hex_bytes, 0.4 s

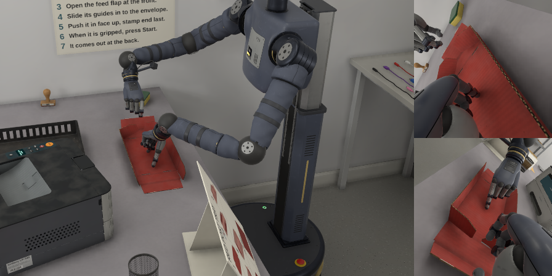R -240 1108 2031, 1 100 -5, 29 -5 -95, 29, tips 16 17 107, 16 78 108, 6 44 74, -10 40 66, -22 39 60. L -169 1163 1809, -26 96 -9, 28 -1 -96, 58, tips 11 2 125, 11 -98 125, 6 -45 65, -10 -42 58, -21 -41 53. Base. Camera 1176, 2 51 86, 100 -3 0

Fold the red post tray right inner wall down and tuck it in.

80274D9CA87F7FE803B2A8008008008008008008008008008008008008008008008008008008008008008D77FF8237FF8007D47F28008027F28008008007FA7FD801800800800
